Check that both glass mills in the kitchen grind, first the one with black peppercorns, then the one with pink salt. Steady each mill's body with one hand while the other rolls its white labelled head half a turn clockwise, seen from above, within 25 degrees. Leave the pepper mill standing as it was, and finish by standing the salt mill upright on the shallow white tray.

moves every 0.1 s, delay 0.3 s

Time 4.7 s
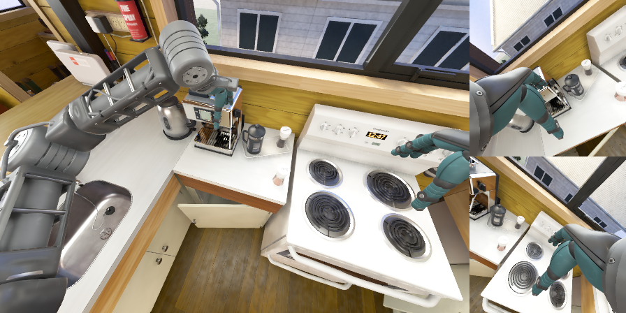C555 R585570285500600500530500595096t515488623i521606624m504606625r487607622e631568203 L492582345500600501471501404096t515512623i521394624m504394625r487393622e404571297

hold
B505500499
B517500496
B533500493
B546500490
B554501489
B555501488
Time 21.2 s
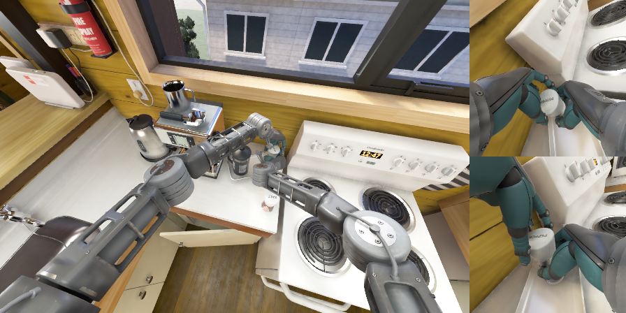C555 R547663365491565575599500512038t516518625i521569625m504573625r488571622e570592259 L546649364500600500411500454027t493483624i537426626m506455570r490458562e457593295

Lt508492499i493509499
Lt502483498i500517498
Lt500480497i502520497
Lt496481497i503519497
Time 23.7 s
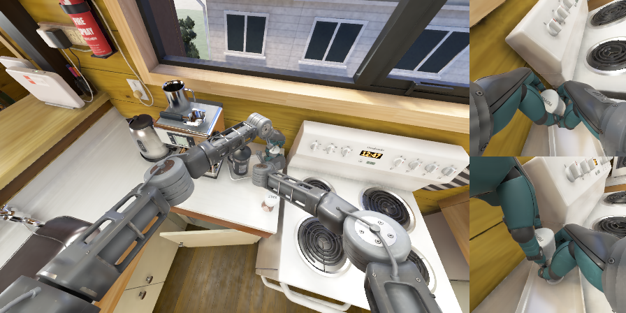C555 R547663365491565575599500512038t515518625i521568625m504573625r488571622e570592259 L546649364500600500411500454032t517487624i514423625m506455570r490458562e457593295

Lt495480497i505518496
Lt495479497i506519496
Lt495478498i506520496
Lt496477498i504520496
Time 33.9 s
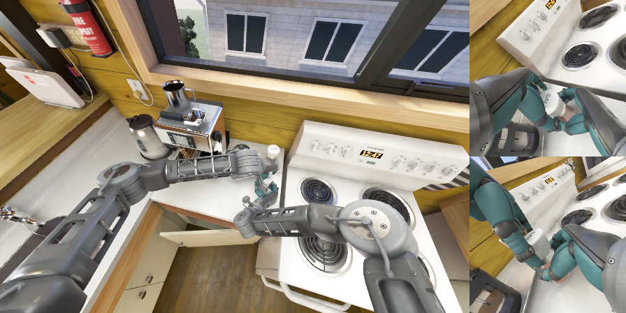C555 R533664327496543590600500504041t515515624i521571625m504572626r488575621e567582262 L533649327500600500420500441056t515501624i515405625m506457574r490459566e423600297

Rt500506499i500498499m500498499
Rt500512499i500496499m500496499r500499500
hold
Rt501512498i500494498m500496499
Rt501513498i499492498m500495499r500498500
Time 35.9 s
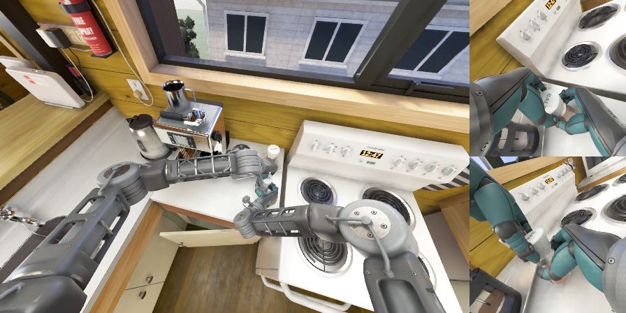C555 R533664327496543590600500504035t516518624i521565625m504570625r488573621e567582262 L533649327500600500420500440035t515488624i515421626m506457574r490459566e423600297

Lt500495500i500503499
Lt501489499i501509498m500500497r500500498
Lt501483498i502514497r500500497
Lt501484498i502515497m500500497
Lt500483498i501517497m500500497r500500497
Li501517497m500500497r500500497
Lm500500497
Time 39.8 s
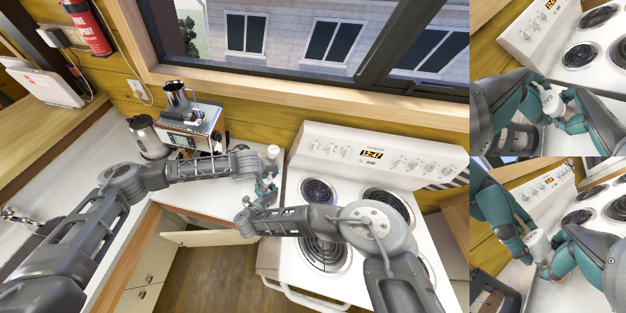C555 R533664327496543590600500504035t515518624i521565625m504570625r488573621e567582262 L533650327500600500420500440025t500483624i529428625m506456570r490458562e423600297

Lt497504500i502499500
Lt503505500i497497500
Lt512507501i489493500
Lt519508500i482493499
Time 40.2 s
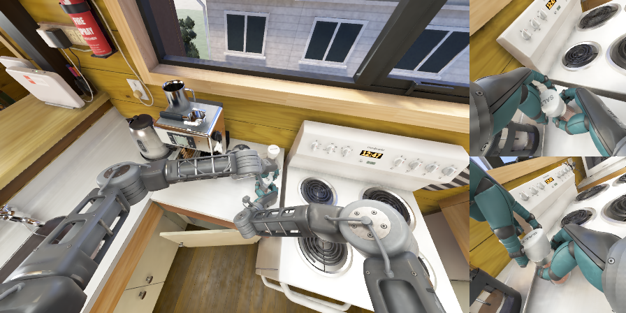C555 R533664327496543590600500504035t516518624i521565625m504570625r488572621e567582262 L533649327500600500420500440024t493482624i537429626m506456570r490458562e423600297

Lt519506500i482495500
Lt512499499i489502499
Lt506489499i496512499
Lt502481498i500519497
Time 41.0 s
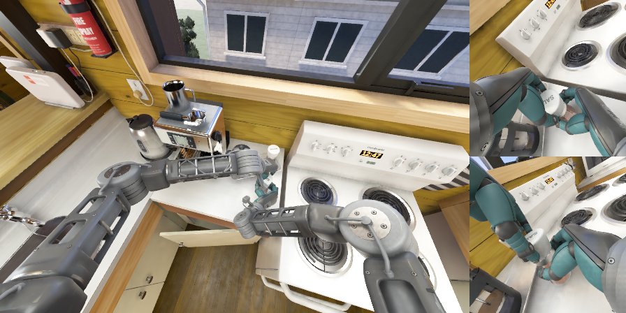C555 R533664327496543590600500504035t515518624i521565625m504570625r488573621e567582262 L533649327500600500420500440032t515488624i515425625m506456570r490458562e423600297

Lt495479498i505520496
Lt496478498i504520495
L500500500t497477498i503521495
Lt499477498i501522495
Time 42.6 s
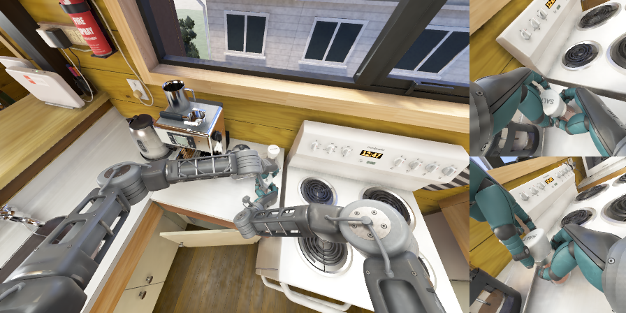C555 R533664327496543590600500504035t515518624i521565625m504570625r488573621e567582262 L533650327500600500420500440036t507490625i522421625m506456570r490458562e423600297

Lt497481497i503519496
Lt496481497i504518496
Lt496481498i505519496
Lt496480498i505519496
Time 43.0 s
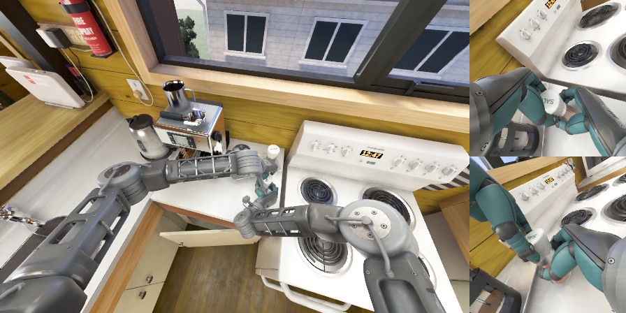C555 R533664327496543590600500504035t515518624i521565625m504570625r488573621e567582262 L533650327500600500420500440031t514487624i515426625m506456570r490458562e423600297

Lt496478498i504520495
Lt496477498i503521495
Lt498477498i502521495
Lt500477499i500522495
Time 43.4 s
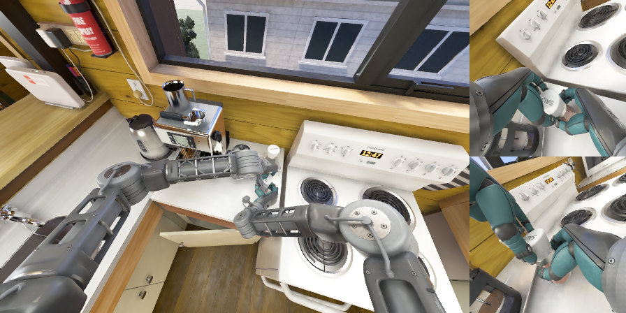C555 R533664327496543590600500504035t515518624i521565625m504570625r488573621e567582262 L533650327500600500420500440030t508486624i521426625m506456570r490458562e423600297

hold
Lt496501501i503503500
Lt496505500i503500500
Lt498505500i501498500
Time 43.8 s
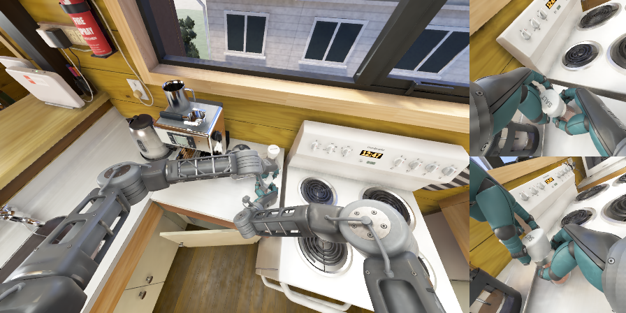C555 R533664327496543590600500504035t515518624i521565625m504570625r488573621e567582262 L533650327500600500420500440021t497479624i533429625m506456570r490458562e423600297

Lt505505500i495495500
Lt514507501i487493500
Lt520508500i482493500
Lt517504500i483497500
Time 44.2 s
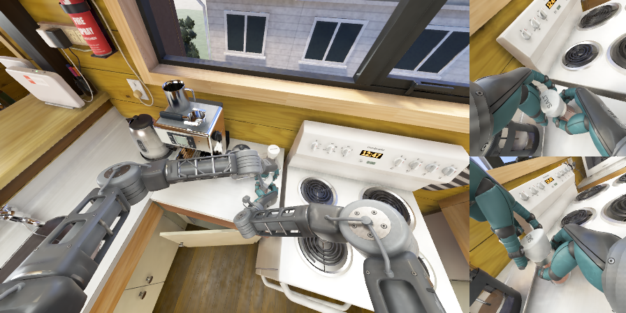C555 R534664327496543590600500504035t515518624i521565625m504570625r488573621e567582262 L533649327500600500420500440026t491484624i538429625m506456570r490458562e423600297

Lt510497499i490504499
Lt505486499i497514498
Lt502480498i501519497
Lt498481497i503519496
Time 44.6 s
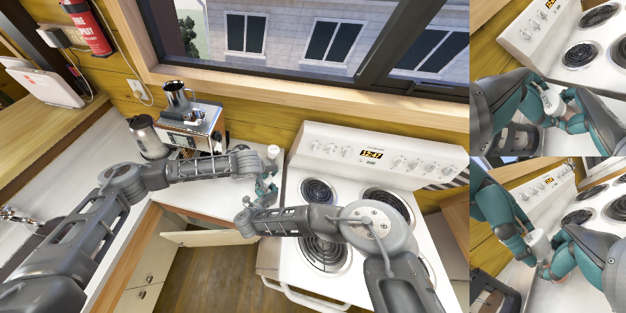C555 R533664327496543590600500504035t515518624i521565625m504570625r488573621e567582262 L533650327500600500420500440037t511491625i519421626m506456570r490458562e423600297

Lt497481497
Lt496481497i504518496
Lt496480497i504519495
Lt496479497i505520495
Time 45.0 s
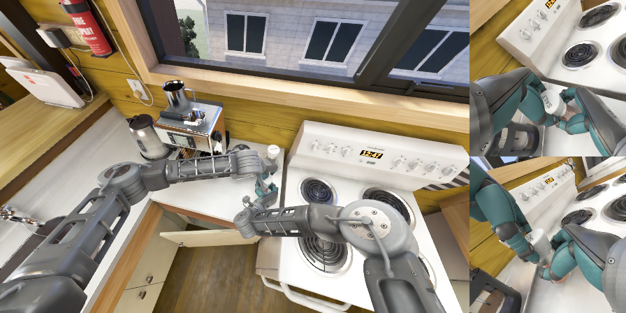C555 R533664327496543590600500504035t515518624i521565625m504570625r488573621e567582262 L533650327500600500420500440031t513487624i516426625m506456570r490458562e423600297

Lt496478498i504520495
Lt497477498i503521495
Lt499477499i501521495
Lt501477499i498521495
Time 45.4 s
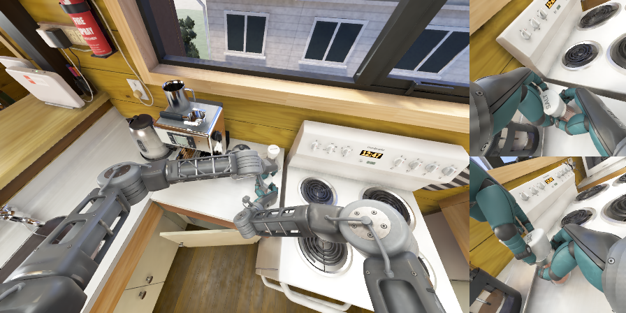C555 R533664327496543590600500504035t515518624i521565625m504570625r488573621e567582262 L533650327500600500420500440030t506486624i522427625m506456570r490458562e423600297

Lt497499501i504503500
Lt496503500i503500500
Lt497505500i503499500
Lt501504500i498497500
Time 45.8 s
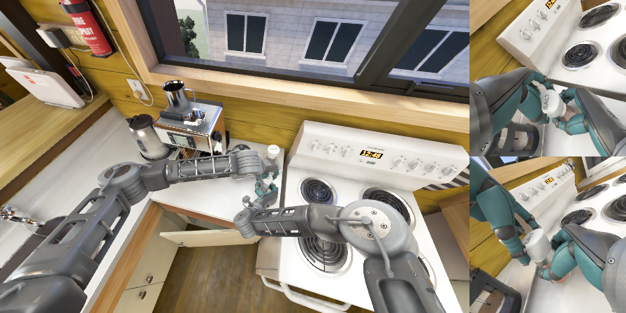C555 R533664327496543590600500504035t515518624i521565625m504570625r488573621e567582262 L533650327500600500420500440021t496479624i534430625m506456570r490458562e423600297

Lt510507501i491494500
Lt518508500i483492500
Lt519507500i481494500
Lt513500499i487500499
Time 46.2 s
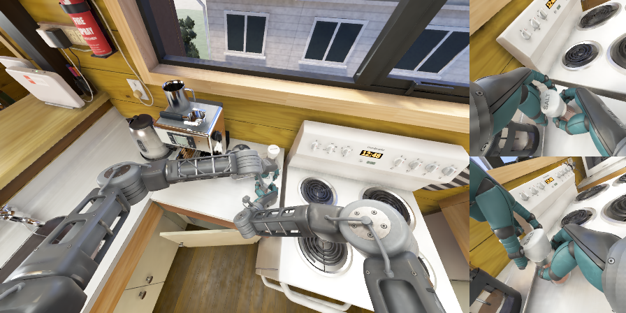C555 R533664327496543590600500504035t515518624i521565625m504570625r488573621e567582262 L533650327500600500420500440026t492484624i537429625m506456570r490458562e423600297

Lt507490499i495510499
Lt503482498i500518497
Lt502480498i501519497
Lt497481497i502518496
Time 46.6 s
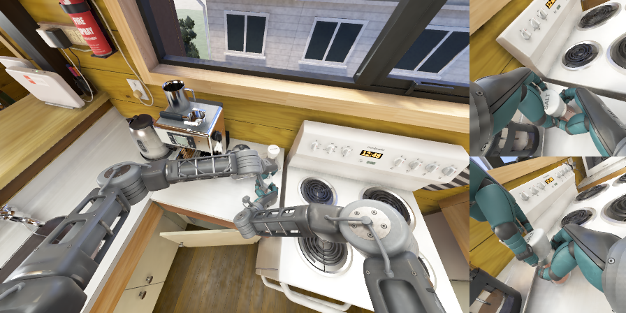C555 R533664327496543590600500504035t515518624i521565625m504570625r488573621e567582262 L533650327500600500420500440037t513491624i517421625m506456570r490458562e423600297

Li503518496
Lt497481497i504518496
Lt497481498
Li503519496
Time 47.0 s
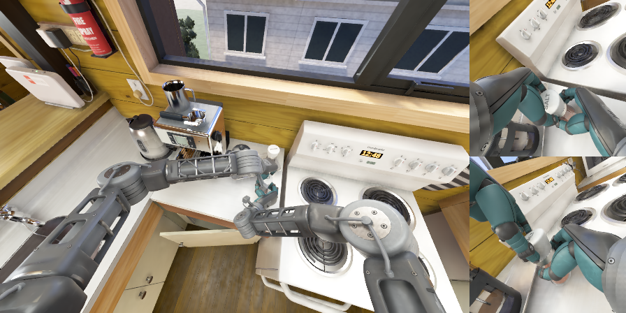C555 R533664327496543590600500505035t515518624i521565625m504570625r488573621e567582262 L533650327500600500420500440031t514488624i515426625m506456570r490458562e423600297

Lt498480498i503519496
hold
Lt499480497i501519495
Li500519495
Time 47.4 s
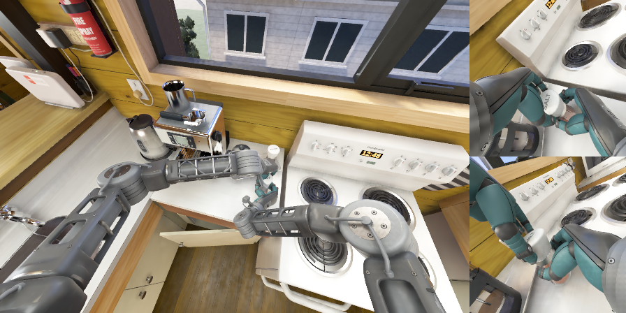C555 R533664327496543590600500504035t515518624i521565625m504570625r488573621e567582262 L533650327500600500420500440031t509487624i519426625m506456570r490458562e423600297

Lt500502500i502499499
Rt501523495i500490497m500494499 Lt500505501i501496500
Lt501505501i500496500
Lt504504500i497497500
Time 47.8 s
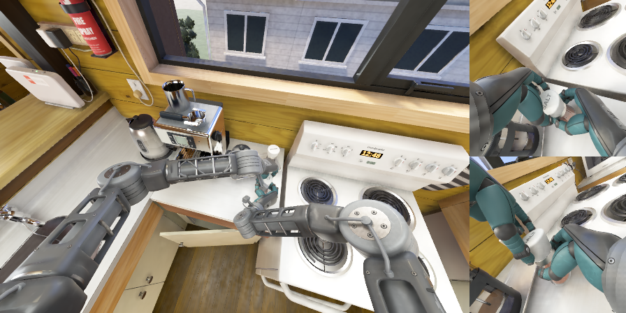C555 R533664327496543590600500504035t515518624i521565625m504570625r488573621e567582262 L533650327500600500420500440028t504485624i524427625m506456570r490458562e423600297

Lt507503500i493497500
Lt509502500i491498500
Lt507500500i493501500
Lt504493500i497508500
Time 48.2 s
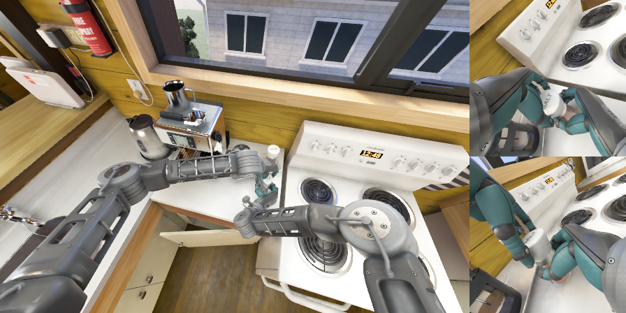C555 R533664327496543590600500504035t515518624i521565625m504570626r488573621e567582262 L533650327500600500420500440036t505490624i524423625m506456570r490458562e423600297

Lt502484499i500516498
Lt502479497i502519496
Lt497481497i503519496
hold
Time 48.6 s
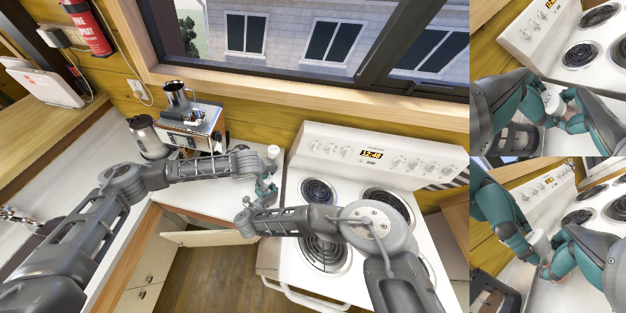C555 R533664327496543590600500504035t515518624i521565625m504570626r488573621e567582262 L533650327500600500420500440035t514490624i515423625m506456570r490458562e423600297

hold
hold
hold
hold
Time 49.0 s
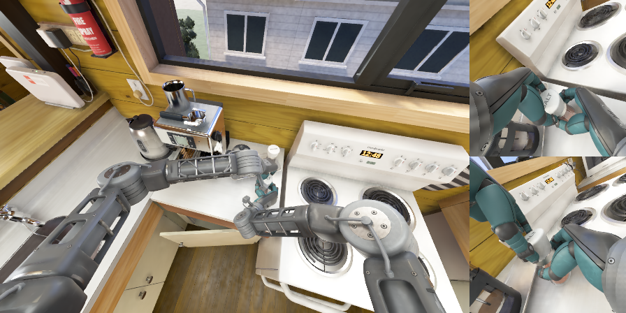C555 R533664327496543590600500504035t515518624i521565625m504570626r488573621e567582262 L533650327500600500420500440031t512487624i516426625m506456570r490458562e423600297

Lt500482497i502518496
hold
hold
Lt504485499i500516497
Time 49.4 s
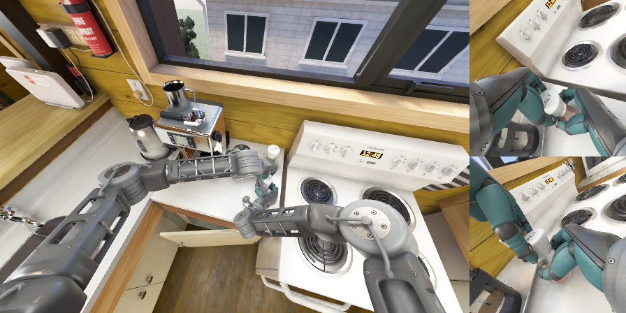C555 R533664327496543590600500504035t515518624i521565625m504570626r488573621e567582262 L533650327500600500420500440031t511487624i516426625m506456570r490458562e423600297

Lt504495500i500506499
Lt503504500i500497500
Lt502505500i500495500
hold
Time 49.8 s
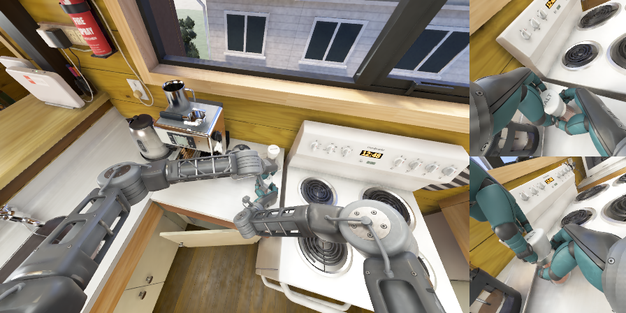C555 R533664327496543590600500504035t515518624i521565625m504570626r488573621e567582262 L533650327500600500420500440031t511487624i517425625m506456570r490458562e423600297

Lt502503500i499498500
Li498499500
Lt500499500i500499500
Lt500499500i500499500m500500501
Lt501497500i500497500m500500504r500501503
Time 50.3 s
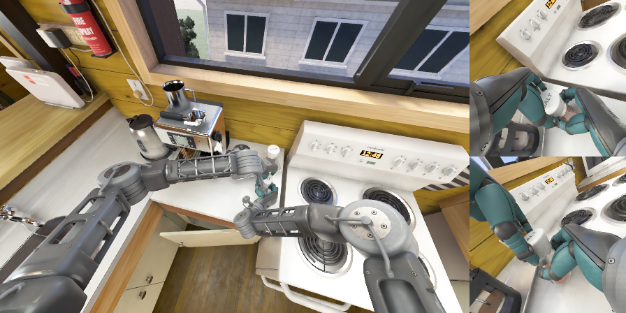C555 R533664327496543590600500504035t515518624i521565625m504570626r488573621e567582262 L533650327500600500420500440038t514492624i516421625m506456570r490458562e423600297

Lm500500505r500502504
Rt500516497i500493498m500495498r500499500 Lt501494500i499505500
R500500499t500505500i500498500m500498500 Lt500494500i499505500m500500501
R500500498t500499500i500501500m500501500r500501500 Lt500499500i499505500
R500500497t500497500i500503500m500503500r500503500 Li500505500
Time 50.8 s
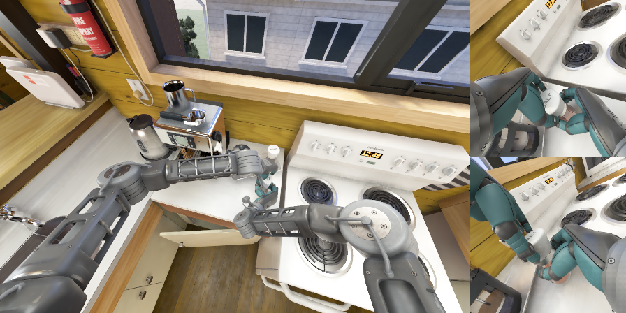C555 R533664327496543590600500504035t515518624i521565625m504570626r488573621e567582262 L533650327500600500420500440037t515490624i516418625m506457574r490460565e423600297

R500499497t499495500i500506500m500507500r500506500 Li500505500
R500499498t499483499i500524499m500520499r500517500 Li500506500
R500498497t500474498i500534499m500527499r500522500 Lt500495500i500503499
R500497493t500480499i500527499m500523499r500522500 Lt501490500i501506499m500500498r500499498
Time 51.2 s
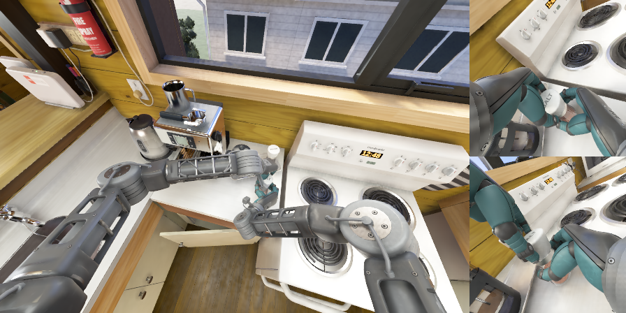C555 R533664327496543590600500505040t516515624i521568626m504573626r488575621e567582262 L533650327500600500420500440034t515489624i515425626m506457574r490460566e423600297

R501495487t500490500i500512500 L500499500t501486499i501510498m500500497r500500497
R501492477i500503500m500504500 L500495500i501511498m500500497r500500497
R501491470 L501489503500498500500t500487499i501513498m500500497r500500497
R499494477 L502477513500493500500m500500497r500500497
